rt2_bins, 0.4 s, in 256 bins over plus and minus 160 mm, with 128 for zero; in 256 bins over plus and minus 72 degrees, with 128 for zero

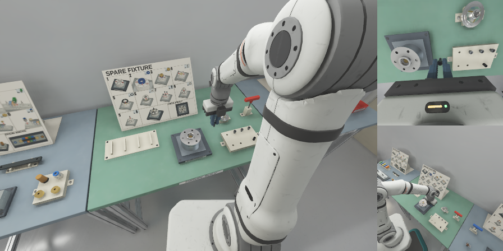R 463 33 975, 0 0 -100, 29 -96 0, 12. Camera 1 150 1489, 65 0 -76, 0 -100 0

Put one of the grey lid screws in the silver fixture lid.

0 119 197 141 128 128 128 239
